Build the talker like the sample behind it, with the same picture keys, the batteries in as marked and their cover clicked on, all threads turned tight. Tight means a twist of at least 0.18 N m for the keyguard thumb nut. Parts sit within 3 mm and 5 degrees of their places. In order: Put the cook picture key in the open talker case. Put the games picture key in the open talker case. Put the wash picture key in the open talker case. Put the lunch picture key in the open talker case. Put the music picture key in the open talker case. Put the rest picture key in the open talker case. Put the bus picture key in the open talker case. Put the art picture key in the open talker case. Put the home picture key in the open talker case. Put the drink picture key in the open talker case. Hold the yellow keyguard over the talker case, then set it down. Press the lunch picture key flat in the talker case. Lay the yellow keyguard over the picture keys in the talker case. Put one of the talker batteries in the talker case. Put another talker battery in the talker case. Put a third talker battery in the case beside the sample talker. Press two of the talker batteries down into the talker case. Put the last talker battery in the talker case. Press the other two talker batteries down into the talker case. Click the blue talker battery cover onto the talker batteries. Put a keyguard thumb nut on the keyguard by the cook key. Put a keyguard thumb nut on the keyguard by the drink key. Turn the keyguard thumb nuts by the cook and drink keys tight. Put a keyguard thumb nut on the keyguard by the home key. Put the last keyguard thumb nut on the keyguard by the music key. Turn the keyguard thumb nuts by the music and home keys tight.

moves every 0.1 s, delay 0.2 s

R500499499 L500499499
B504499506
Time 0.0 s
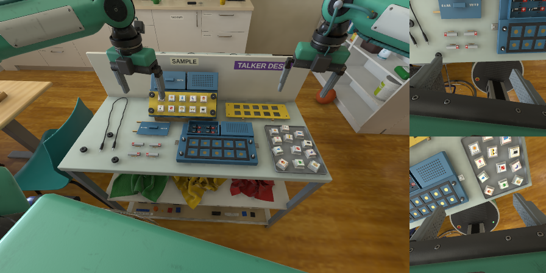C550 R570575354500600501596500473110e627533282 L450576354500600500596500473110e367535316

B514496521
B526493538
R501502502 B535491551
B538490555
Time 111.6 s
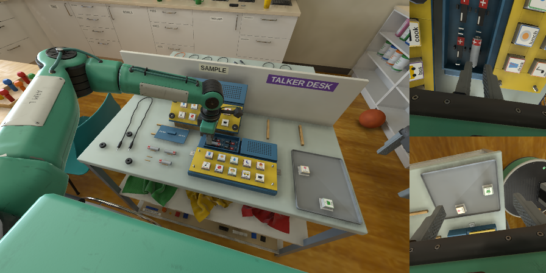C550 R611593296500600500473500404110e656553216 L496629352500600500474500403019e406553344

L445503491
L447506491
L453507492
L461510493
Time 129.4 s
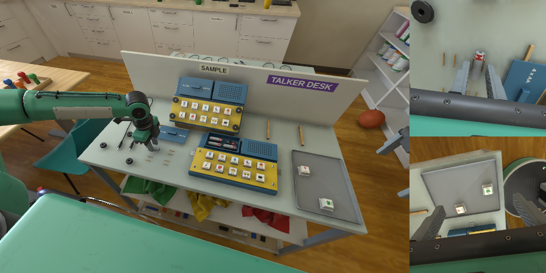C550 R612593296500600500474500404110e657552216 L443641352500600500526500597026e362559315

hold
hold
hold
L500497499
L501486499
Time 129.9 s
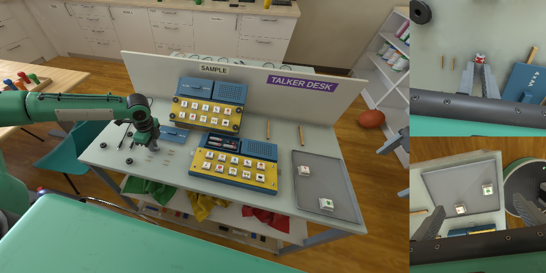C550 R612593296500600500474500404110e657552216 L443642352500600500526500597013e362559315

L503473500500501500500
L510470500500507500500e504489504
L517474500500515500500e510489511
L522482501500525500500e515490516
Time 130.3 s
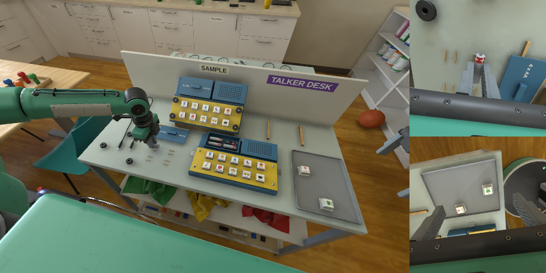C550 R612593296500600500474500404110e657552216 L445633352500600500530500595013e362556315

L525489501500533500500
L529496501500537500500
L532499501500537500500
L533499501500537499500
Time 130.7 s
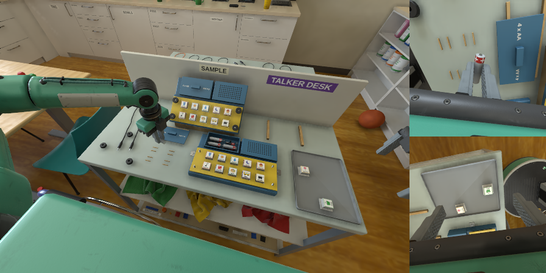C550 R612593296500600500474500404110e657552216 L455628352500600500568500573013e370554323

L532499501500537499500e528496521
L532499501500537500500
L533498501501537500500
L533499501501537499500
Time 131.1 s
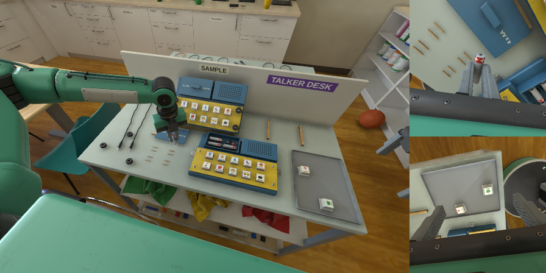C550 R612593296500600500474500404110e657552216 L469628353500600500596500527013e382553332

L533500501500538499500
L533499501500538500500e534498517
L533499501500537500500e532496515
L532499501501537500500
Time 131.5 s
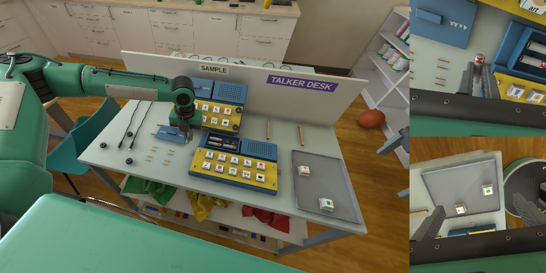C550 R612593296500600500474500404110e657552216 L484628354500600500596500472013e395553339

L532499502501537500500
L532498502500537500500
L532499501500537500500
L532500501500538499500e532501508
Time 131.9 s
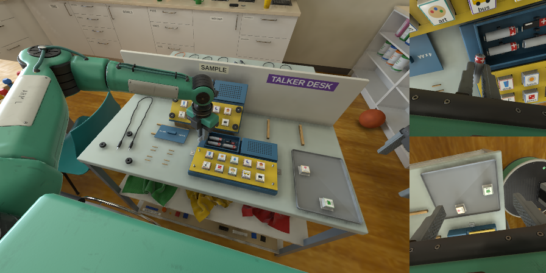C550 R612593296500600500474500404110e657552216 L498627355500600500567500426013e408552344

Re500500502 L532500501500538499500e532499507
R499499499 L532499501501537500500
L531498501501536500500
L527502501500532500500
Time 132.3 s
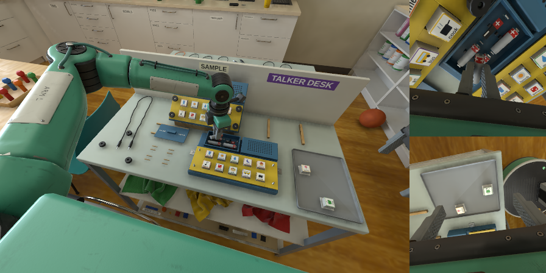C550 R612592296500600500474500404110e657552216 L512627355500600500518500402013e422552347

L522503501500527499500
L515503500501519499500
L508502500501511500500
L503501500500505500500
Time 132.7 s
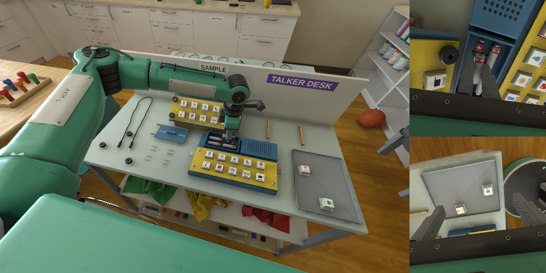C550 R611593296500600500473500404110e656552216 L522628356500600500479500402013e431555348

hold
hold
hold
hold
hold
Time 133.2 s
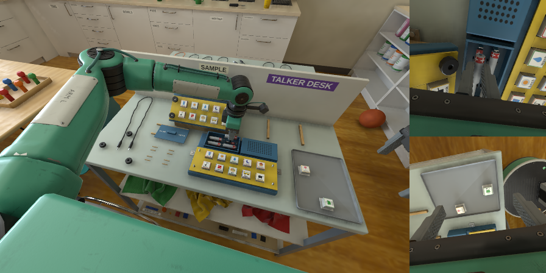C550 R611593296500600500474500404110e656552216 L523629356500600500474500403013e432555348

L498499499
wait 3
L500506499e503500500
L501513499
L501514499
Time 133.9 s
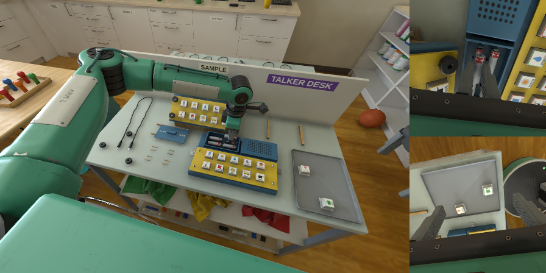C550 R611592296500600500474500404110e657552216 L523630356500600500475500403013e432555348

L500511499
L499510499
L499508499
L499506499
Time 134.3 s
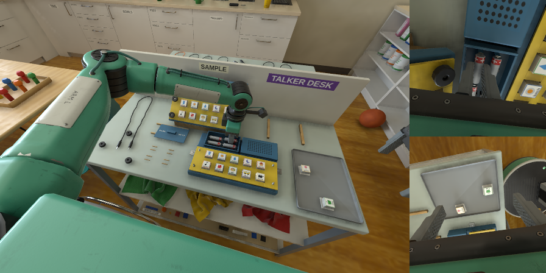C550 R611592296500600500473500404110e657552216 L523635356500600500475500403013e434557348

L499506499
hold
hold
L499504499500500500510
L499504499500500500505
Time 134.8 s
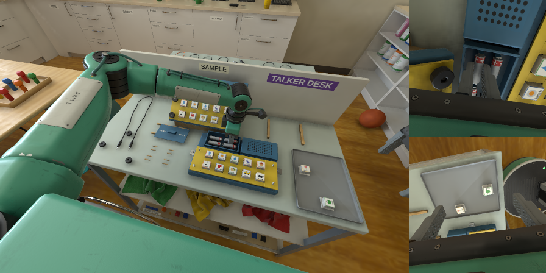C550 R612592296500600500474500404110e657552216 L523635356500600500475500403013e434558348

hold
hold
L499498499
L499487499
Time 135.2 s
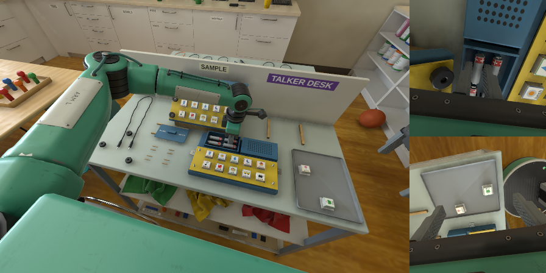C550 R612592296500600500474500404110e657552216 L523635356500600500475500403018e434558348

L499481498
L498484495
L497494493
L497501492
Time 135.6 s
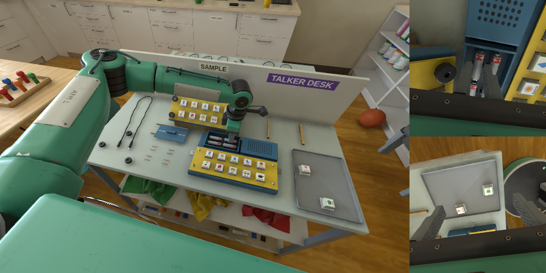C550 R611592296500600500474500404110e656552216 L523630355500600500475500403018e433555348

L497505493
L498506495
L498507498
L499508499
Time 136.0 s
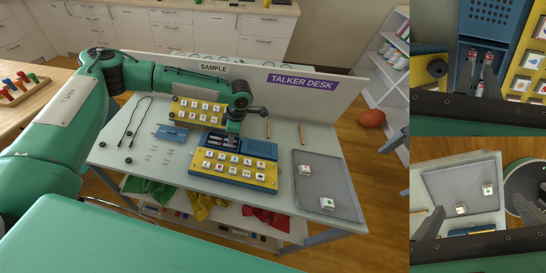C550 R611592296500600500473500404110e656552216 L522631352500600500475500403018e432556348

L499508500
L499510499
L499511499e502504500
hold
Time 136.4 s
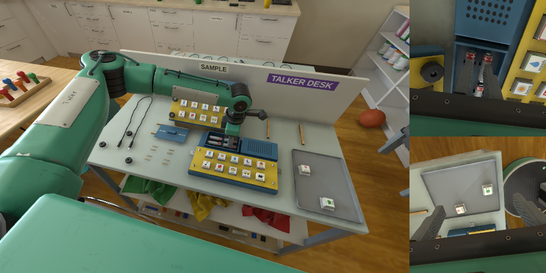C550 R612592296500600500474500404110e657552216 L523634353500600500475500403018e432557349

hold
hold
hold
L498495499
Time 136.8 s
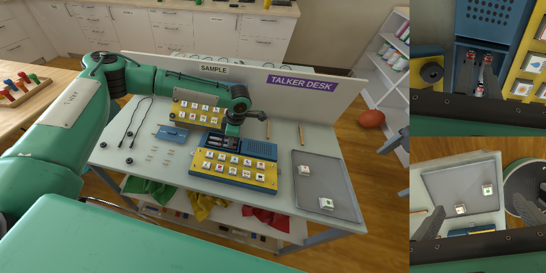C550 R612593297500600500474500404110e657552217 L523635353500600500475500403018e433558349

L495482499500498500500
L480478499500488500500
L463484497500477499536e464488496
L450494496500469499500
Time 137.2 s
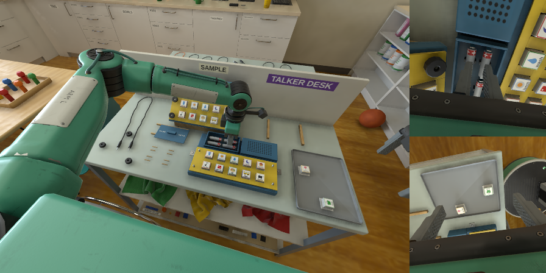C550 R611593296500600500474500404110e656552216 L519629352499600500481500402018e428555348

L445500497500466500500
L443504501500464500500
L444504507500463500500e451501484
L447502515499463500500e456499483
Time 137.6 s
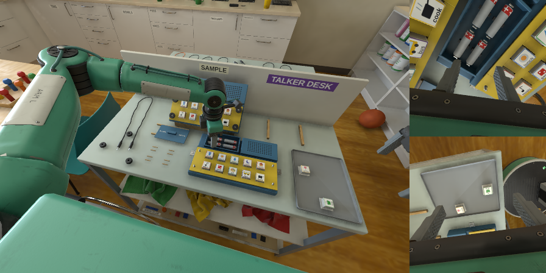C550 R612593296500600500474500404110e657552216 L497629352501600501529500404054e407553344

L450499523499463500500
L453499530500464501500
L455501532500465501500
L460505527500468500500
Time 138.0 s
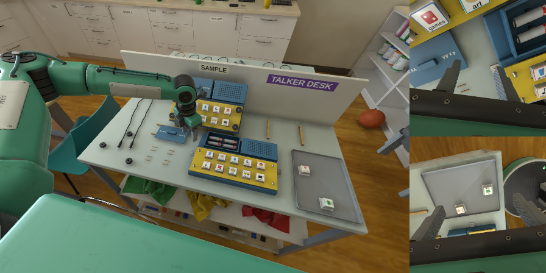C550 R612593296500600500474500404110e657552216 L476629361500600500575500434054e389553336

L465508519500473500500e482503489
L474507511500481500500e488500492
L484505505501488500500
L492503502
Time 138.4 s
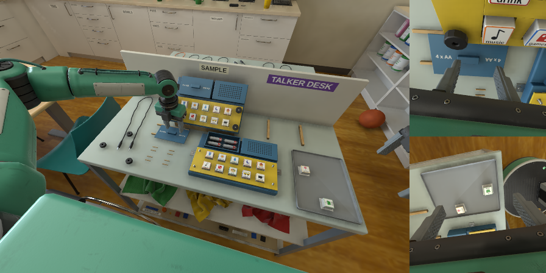C550 R612593296500600500474500404110e657552216 L462632370500600500595500468054e381555331

hold
hold
hold
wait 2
L501499499
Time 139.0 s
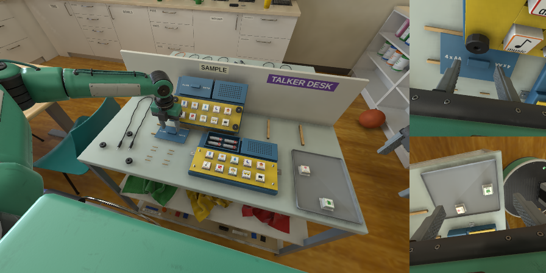C550 R612593296500600500474500404110e657552216 L460633371500600500596500472054e379555330

hold
hold
hold
L500508500
L500517500
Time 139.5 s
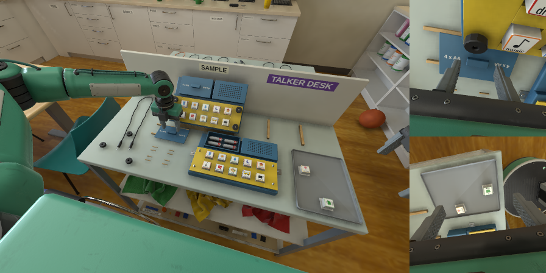C550 R612593296500600500474500404110e657552216 L460633371500600500596500472054e380555330

L499520500
L499517500
L500510499
L500506499500500500476
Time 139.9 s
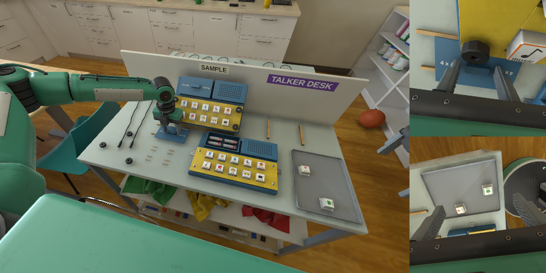C550 R612593296500600500474500404110e657552216 L460640372500600500596500472054e381558331

hold
hold
hold
L499504499
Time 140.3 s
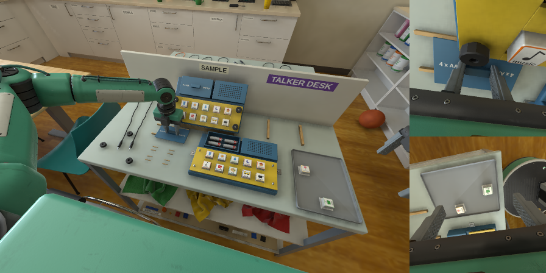C550 R612593297500600500474500404110e657552217 L461640372500600501596500472039e381558332

L500493498
L502480496
L510469490
L520469483e508484505
L530480475
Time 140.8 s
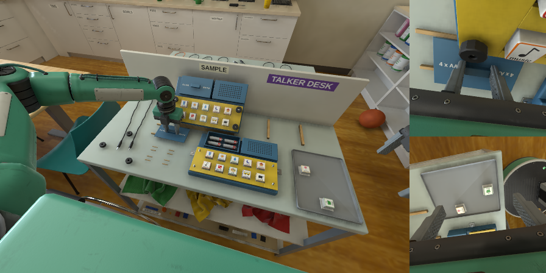C550 R612593296500600500474500404110e657552216 L461635371500600500596500472039e381556331

L537491471
L542497471499499500500
L545498475
L548498481e543498520
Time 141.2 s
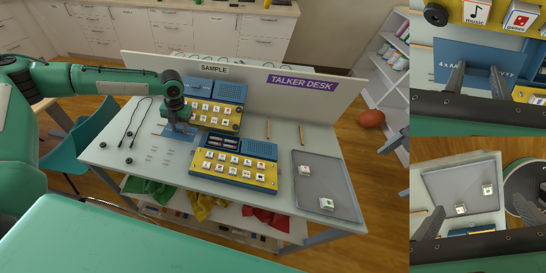C550 R612593296500600500473500404110e657552216 L475628360500600501596500472039e389553336

L549498487e547498519
L550498494e549501517
L549499500e547504514
L543498502e542500510
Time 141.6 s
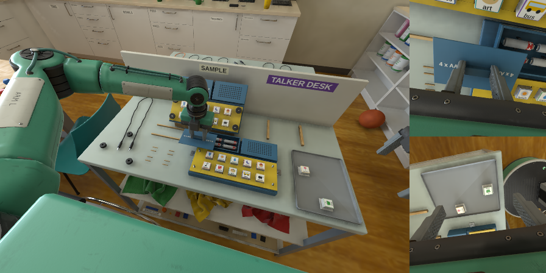C550 R612593296500600500474500404110e657552216 L495628353499600500596500473039e408553344

L535498502501499499500e535501507
L523498501
L513498500
L505500500500500500500
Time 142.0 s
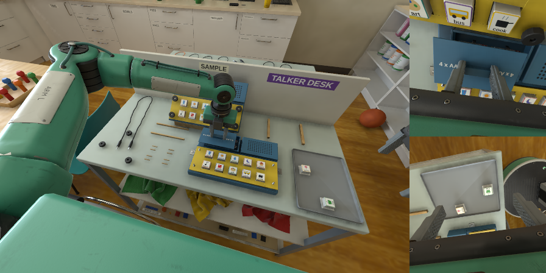C550 R611592296500600500473500404110e656551216 L513627354500600500597500474039e423552347

hold
hold
hold
hold
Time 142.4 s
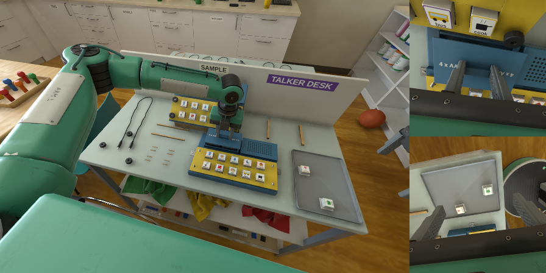C550 R611593296500600500474500404110e656552216 L515627354500600500597500474039e425553347

hold
L498499499
L497499500
hold
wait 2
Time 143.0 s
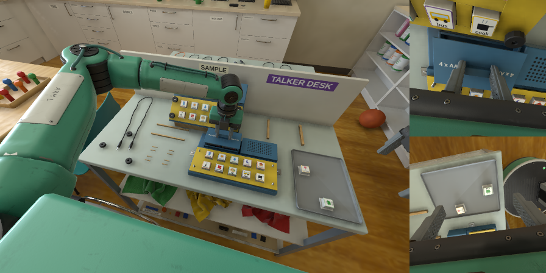C550 R612593296500600500474500404110e657552216 L515627354500600500597500474039e424553347

L499507500
L499514501
L499515501
L499511500
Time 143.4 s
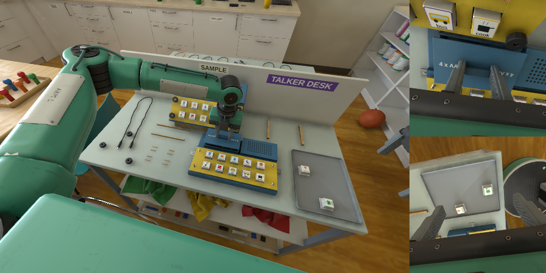C550 R612593296500600500474500404110e657552216 L515630355500600500597500474039e424555348

L499510500
L498510499
L498514499
L498518499
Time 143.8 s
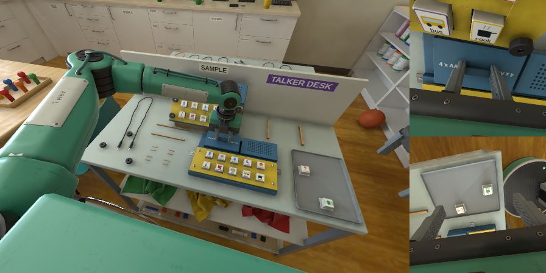C550 R612593296500600500474500404110e657552216 L515633356500600500597500474039e425557348

L498518499
hold
hold
L498511499
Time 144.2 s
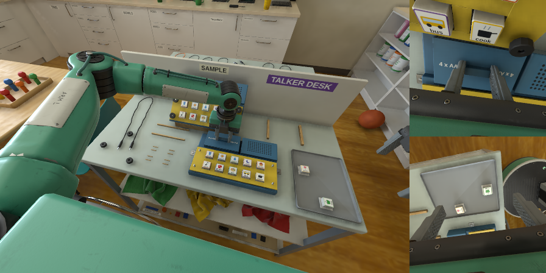C550 R612593297500600500474500404110e657552217 L515633356500600501597500474039e425557349

Re500501501 L498504499e501499500
L498500499
L499498499
L499497499
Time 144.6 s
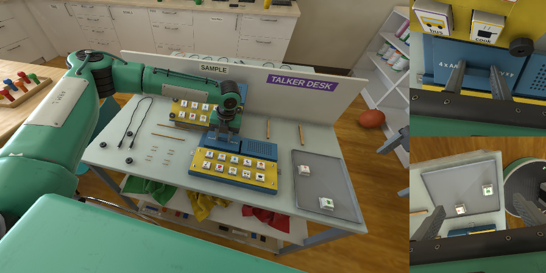C550 R612593297500600500474500404110e657552216 L515633355500600501597500474039e425556348

hold
hold
L499497499500500500515
hold
hold
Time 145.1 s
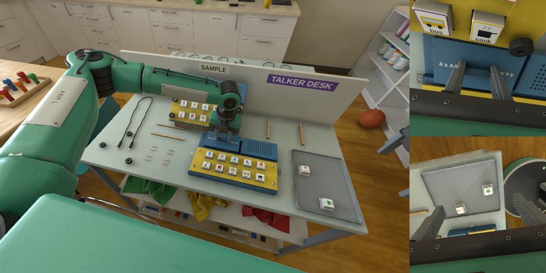C550 R612593296500600500473500404110e657552216 L515633355500600501597500474039e425556347

hold
R499499500500498500500 L498498499
R499495500500489500500 L497487499
R498490499500479500500 L495474498500501500500
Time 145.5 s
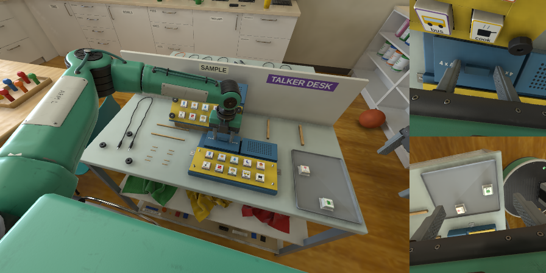C550 R612593296500600500474500404110e657552216 L515632355500600501597500474054e425556348

R498485499500470500500 L488465493500505500500
R499483499500464500500 L480461489499509500500e479479495
R499483499500462500500 L474459487499511500500e474478493
R499483500501462500500 L472458485500512500500e472478491
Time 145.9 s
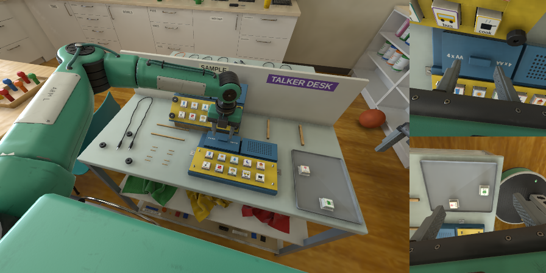C550 R611588296500600500508500400110e656551217 L511621353500600501595500469054e418549346

R499482500501461500500 L472459485500512500500
R499483499500461500500 L472459485500512500500
R498483499500461500500 L471459485499513500500
R499483499500461500500e499493505 L471459485499513500500
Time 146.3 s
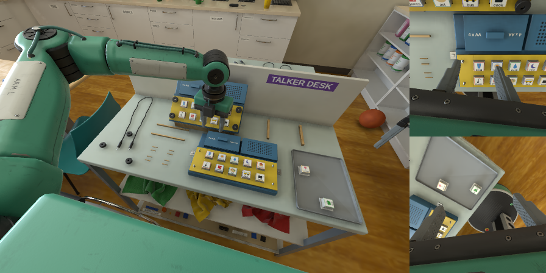C550 R612581296500600501561500420110e656550218 L500603348500600501588500453054e406540342

R499483499500461500500 L471460485500512500500
R499483499500462500500 L471460485500512501500
R499483500500462500500 L471459485500512501500e476485484
R499483500500462500500 L473460486499512500500e477487484
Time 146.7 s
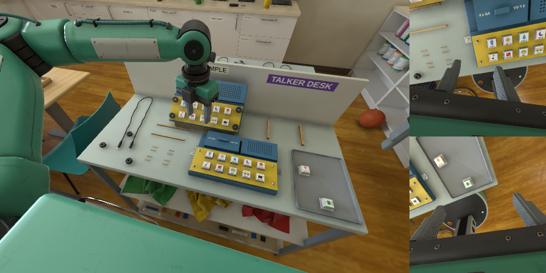C550 R612574296500600500594500466110e656548220 L488586342501600501578500438054e394534336

R499485499500466500500 L476465487499510500500e481490486
R499487499500472500500 L480472489500509500500
R499491499500480500500 L486481492500506501500
R499495500500487500500 L491488496500503501500
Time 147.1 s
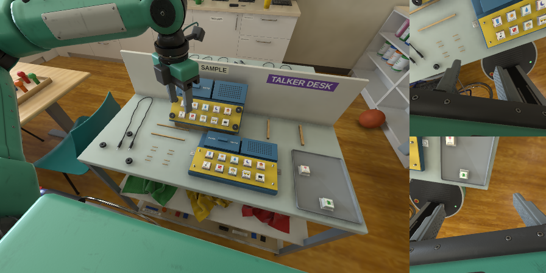C550 R612568296500600500598500517110e656547222 L478571336500600500567500426054e385530330

R500498500 L496494498
hold
hold
hold
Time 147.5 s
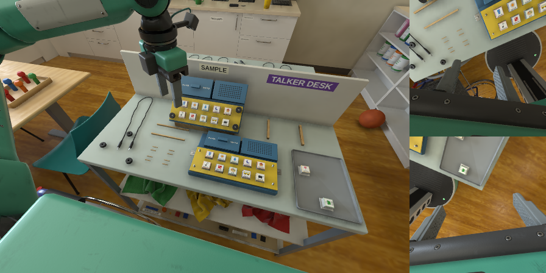C550 R612566296500600500594500533110e656547223 L474567335500600500564500423054e384529328

hold
hold
R499499499
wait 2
B500498500
B500493500
B500485500
L502499498 B500475500
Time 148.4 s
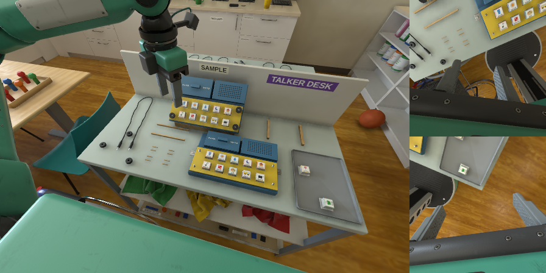C550 R612566296500600500594500533110e657547222 L475567335500600500564500423054e385529328

L503499498500501500500 B500467501
B500460501
L501499498500500500500 B499453501
B499447500
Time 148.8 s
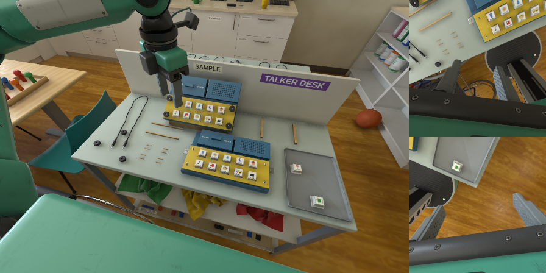C550 R612566296500600500594500533110e659547222 L475567335500600500563500422054e387529328

B499441501
B500437501
B500433501
B500430500
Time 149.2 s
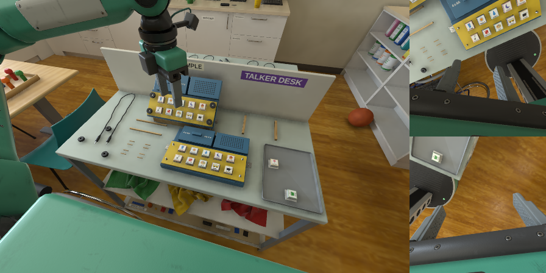C550 R612566296500600500594500533110e660547222 L475567334500600500563500423054e388529327

B499428501
B499428501
B499428501
B500429501
